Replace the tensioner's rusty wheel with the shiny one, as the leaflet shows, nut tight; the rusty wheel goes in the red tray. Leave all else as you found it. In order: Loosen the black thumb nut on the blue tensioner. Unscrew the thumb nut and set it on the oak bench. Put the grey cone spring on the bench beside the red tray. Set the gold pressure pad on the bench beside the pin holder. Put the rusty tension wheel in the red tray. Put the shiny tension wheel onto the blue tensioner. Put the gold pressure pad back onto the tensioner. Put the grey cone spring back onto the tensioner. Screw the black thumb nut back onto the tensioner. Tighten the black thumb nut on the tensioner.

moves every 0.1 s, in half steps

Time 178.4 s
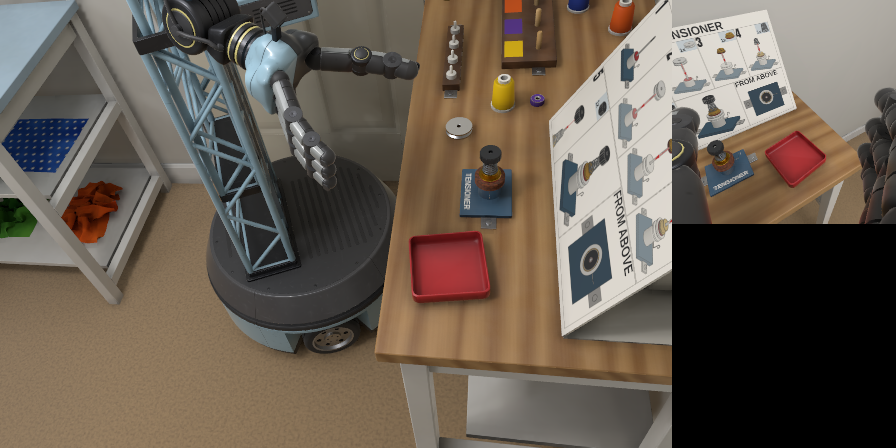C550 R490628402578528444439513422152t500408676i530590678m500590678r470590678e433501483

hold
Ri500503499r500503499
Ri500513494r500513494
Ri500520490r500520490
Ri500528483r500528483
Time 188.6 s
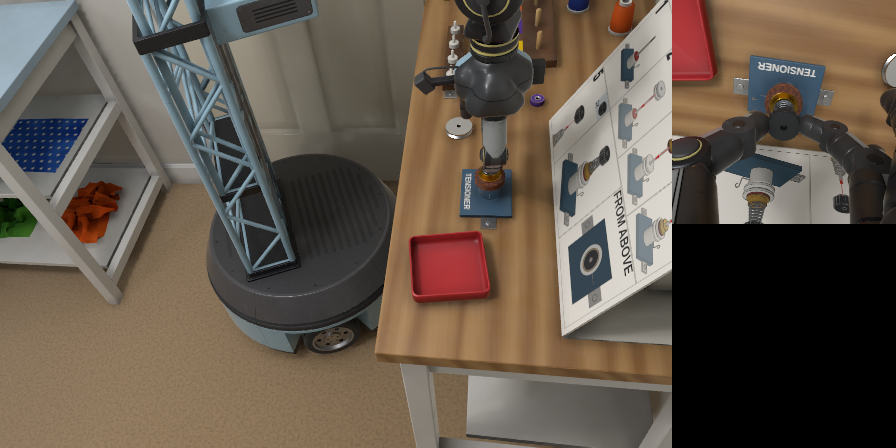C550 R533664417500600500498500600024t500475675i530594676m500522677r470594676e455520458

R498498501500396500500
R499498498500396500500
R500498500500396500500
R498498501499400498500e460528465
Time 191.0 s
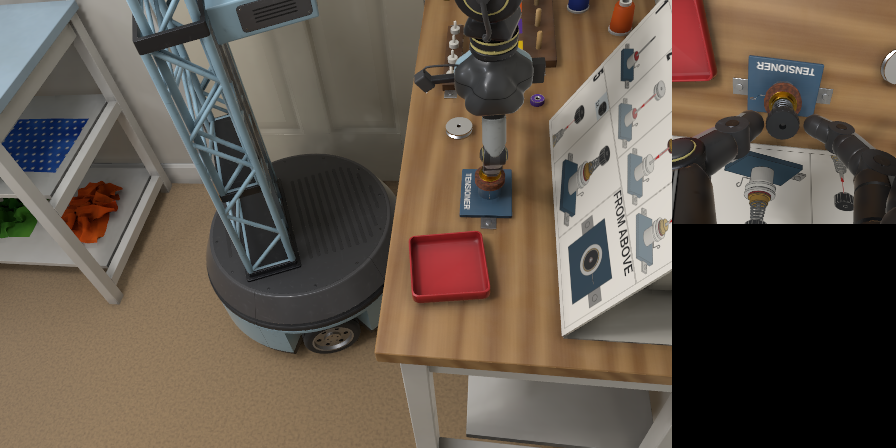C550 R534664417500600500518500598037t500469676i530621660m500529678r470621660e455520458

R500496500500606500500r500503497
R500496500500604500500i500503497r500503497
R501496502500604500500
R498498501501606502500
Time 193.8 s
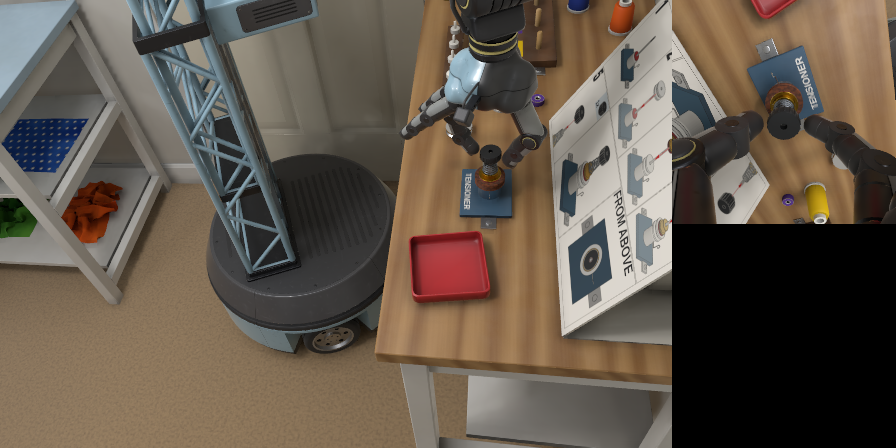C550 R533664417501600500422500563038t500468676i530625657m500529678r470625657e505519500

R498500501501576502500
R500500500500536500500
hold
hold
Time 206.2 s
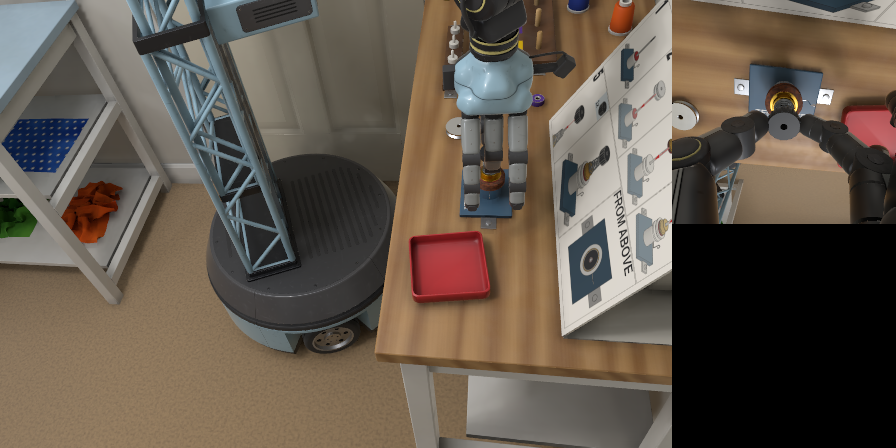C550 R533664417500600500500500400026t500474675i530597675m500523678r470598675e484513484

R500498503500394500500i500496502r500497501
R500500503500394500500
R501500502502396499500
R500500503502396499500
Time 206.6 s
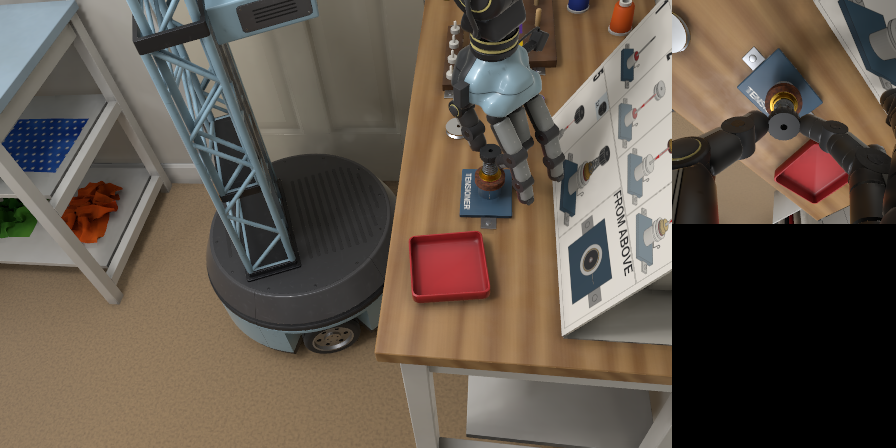C550 R533664417500600500568500426026t500474675i530595676m500523678r470595676e477513478

R500500503500394500500
R500500503500394500500
R500500503500396500500
R498500501501396502500
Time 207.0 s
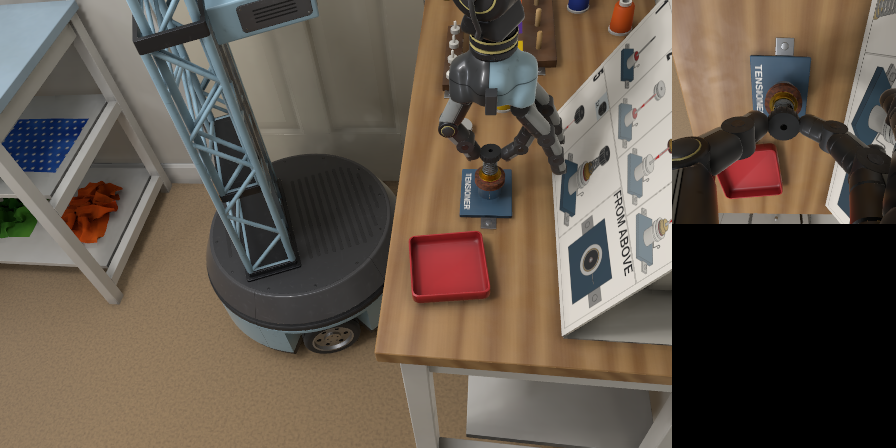C550 R533664417500600500600500492026t500474675i530594676m500523678r470595676e471514472

R500500503500394500500e462510466
R500500503500394500500
R498500501500394500500
R498500501501396502500
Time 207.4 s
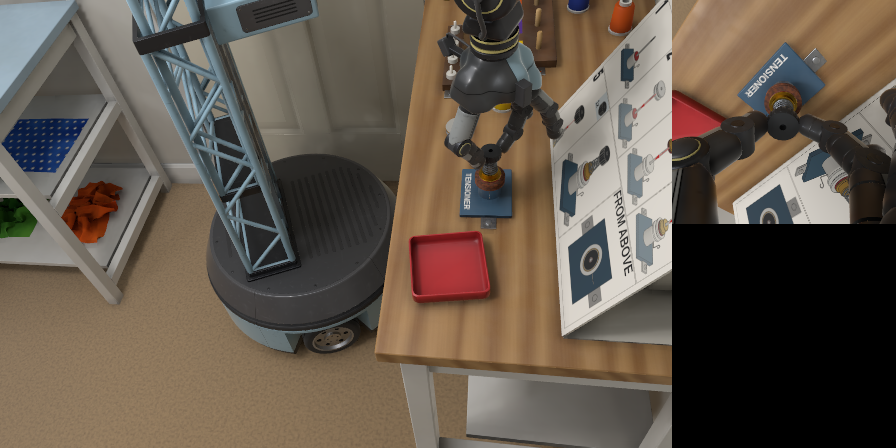C550 R534664417500600500579500562026t500473675i530594676m500523678r470595676e464516466

R498500501500396500500
R498500501500394500500e460516465
R498500501500394500500
R500500500500396500500
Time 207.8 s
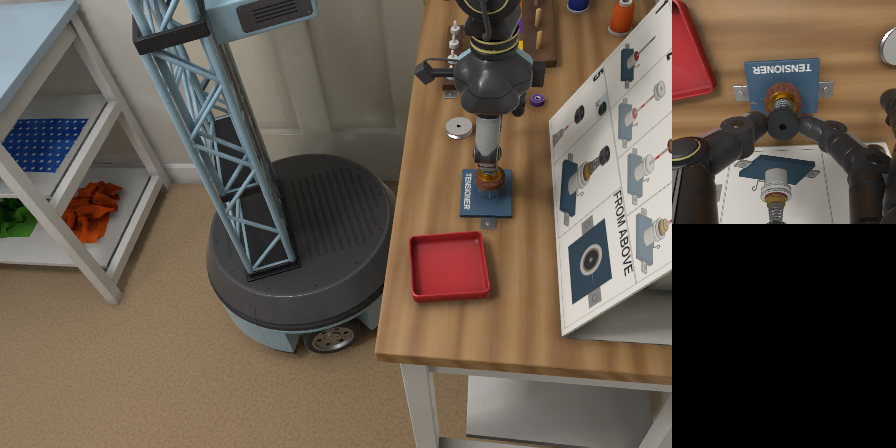C550 R533664417500600500517500599026t500473675i530594676m500522678r470595676e456519459

R500500500500396500500
R500500500500394500500
R500500500500394500500e459528461
R500500500500396500500
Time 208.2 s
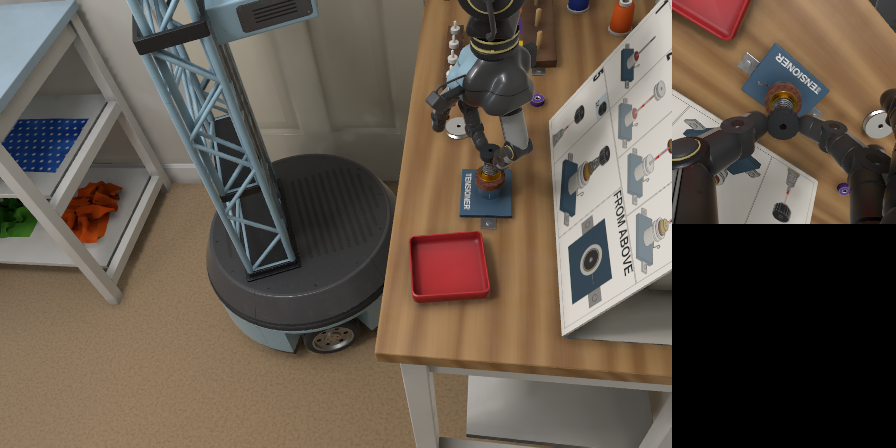C550 R533664417500600500446500584026t500473675i530594676m500522678r470595676e449523452

R500500500500400500500
R501500502500428500500
R500500500500466500500
hold
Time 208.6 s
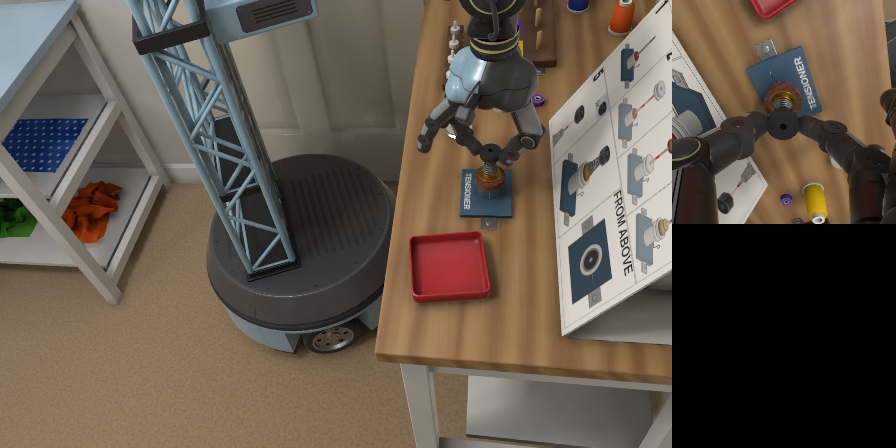C550 R533664417499600500416500554026t500473675i530594676m500522678r470595676e444528447

hold
R500500500500504500500t500508498m500488496
R501500502500504500500t500504499m500494498
R501500502500506500500t500499500m500500501
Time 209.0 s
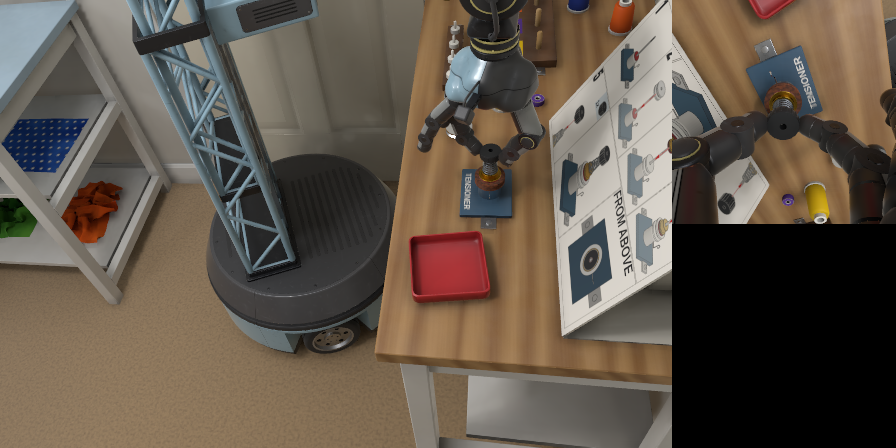C550 R533664417499600500417500556027t500473675i530594676m500523678r470595676e444528447

R500500500499512498500m500501500
R500500500500544500500t500499500
R501500502500578500500t500499500m500500499
R501500502500598500500t500498500m500501500e531476529
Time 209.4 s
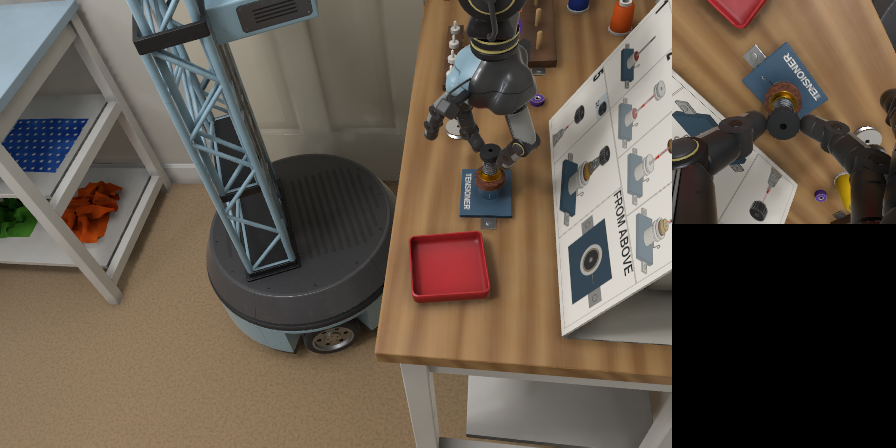C550 R534664417500600500443500582030t500471675i530594676m500525678r470595676e447525450

R500498500500602500500t500496500m500503500
R497498500500604500500
R500496500500604500500t500498500i500511494m500504500r500511494
R501496502500604500500i500519489r500519489
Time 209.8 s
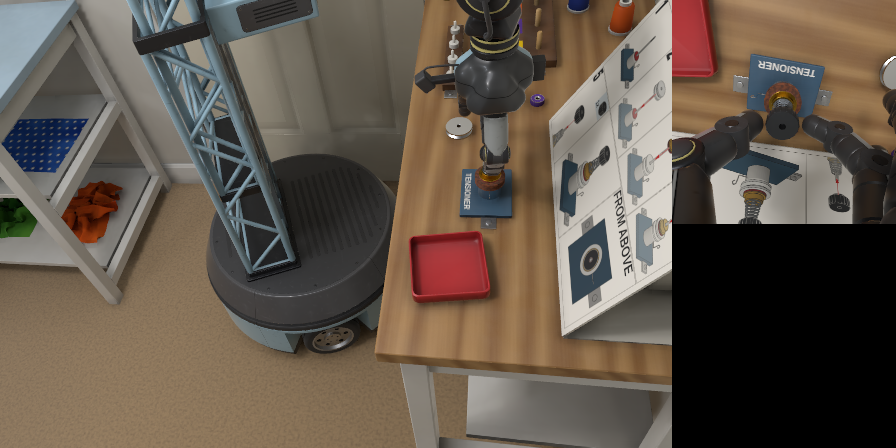C550 R533663417500600500513500599037t500468676i530600674m500528678r470600673e454520457

R500494500500606500500i500520488r500520488
R500496500500606500500i500518488r500518488
R500496500500606500500i500512491r500511492
R498498501500606500500i500508494r500507494e531488529
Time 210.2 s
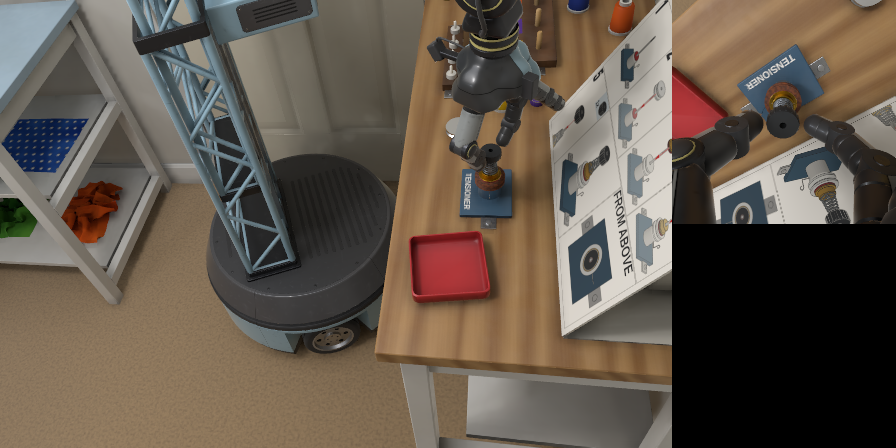C550 R533663417500600500577500564038t500468676i530621660m500529678r470622659e461516465

R500498500500606500500i500504496
R500498500500606500500i500502498r500504496
R500498500500606500500r500503497
R500500500500606500500
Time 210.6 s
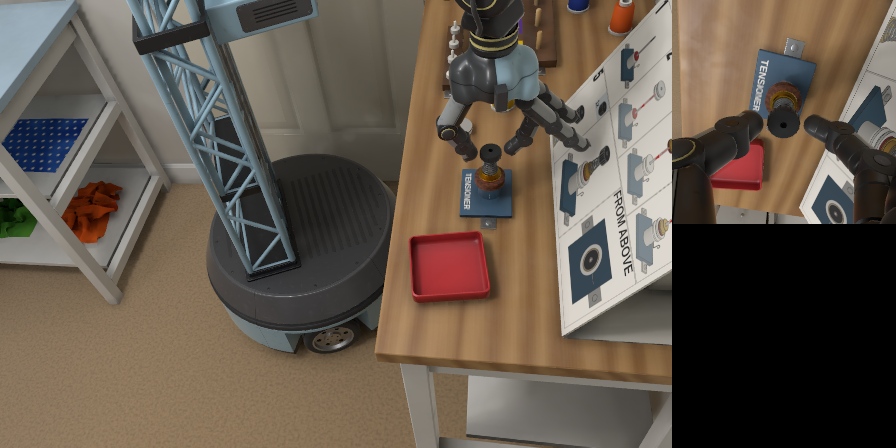C550 R533662417500600500600500494038t500468676i530620661m500529678r470620661e468514471

R500500500500606500500i500503497
R500498503501606502500i500503497r500503497
R500498503501606502500i500503497e529496526
R500500500500606500500i500503497r500503497
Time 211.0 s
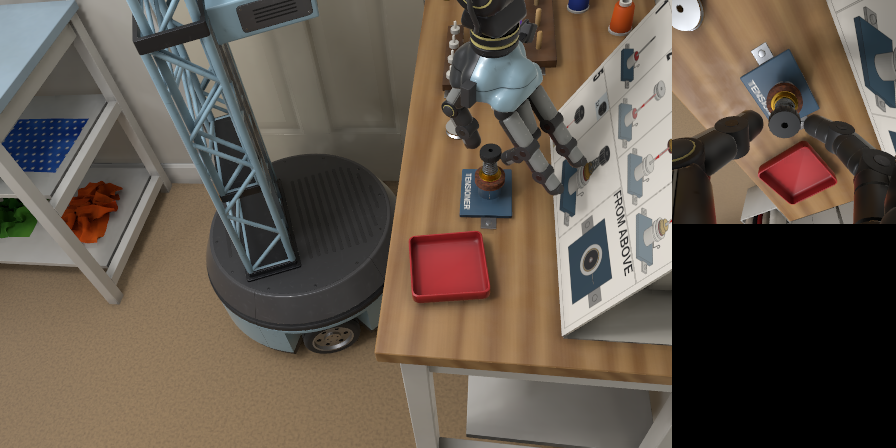C550 R533662417500600500569500428038t500468676i530618662m500529678r470618663e475513477

R499500498500606500500i500503497r500506494
R500500500500604500500i500507494
R501500502500604500500
R500500500500606500500i500508493
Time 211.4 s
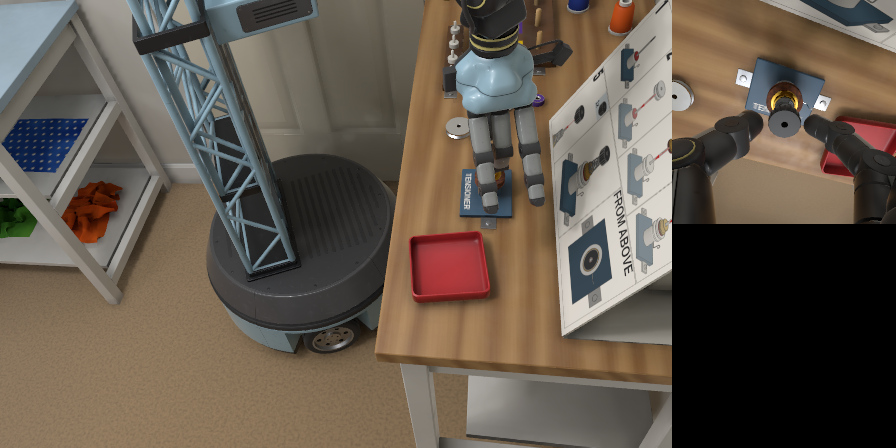C550 R533662417500600500502500400038t500468676i530623658m500529678r470619662e481513482

R500500500500606500500i500503497
R500500500500606500500e532504526
R500502503500606500500
R498502501500606500500
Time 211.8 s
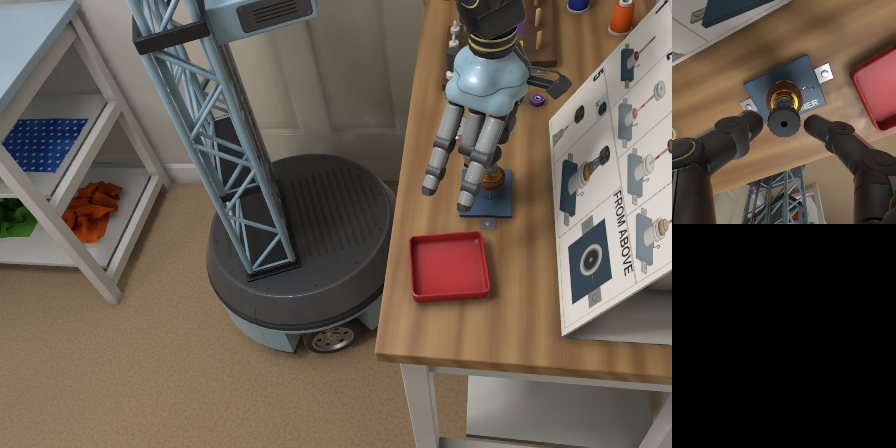C550 R533663417500600500433501426038t500468676i530625657m500529678r470619662e488513488

R501504502500606500500
R500504500501606502500
R500502500501606502500e536510526
R500502500498604501500
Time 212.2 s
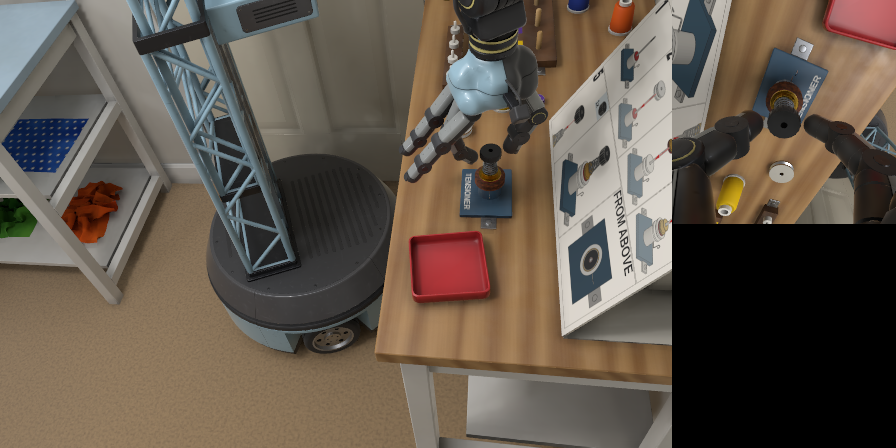C550 R533663417500600501400500492038t500468676i530625657m500529678r470619662e496515494

R500500500498604501500
R500500500500606500500
R500500500500606500500
R500502500500606500500
